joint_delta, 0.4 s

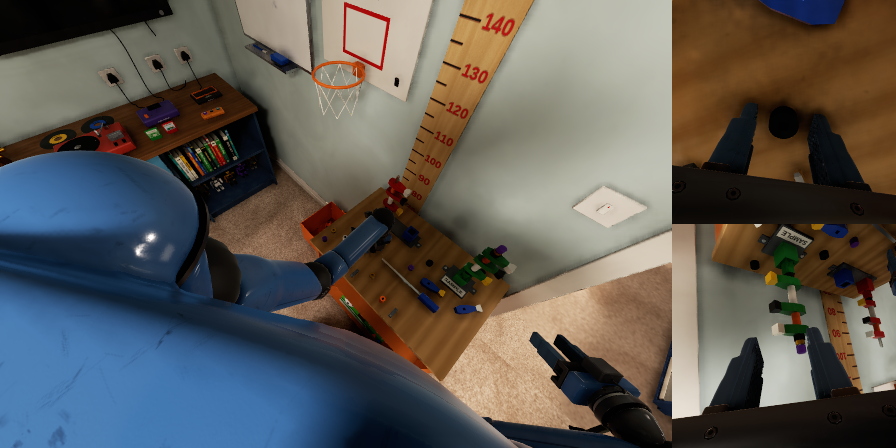R joints 62 -8 141 56 -112 -52, 353 -365 1028, 71 29 -64, -38 93 0, 42. L joints -16 19 68 0 -87 -126, 531 89 739, 0 0 -100, 62 -78 0, 48. Torso joints 682. Base. Camera 91 32 1593, 47 25 -85, 47 -88 0

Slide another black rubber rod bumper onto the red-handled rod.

L500501490500509500460 B500500500
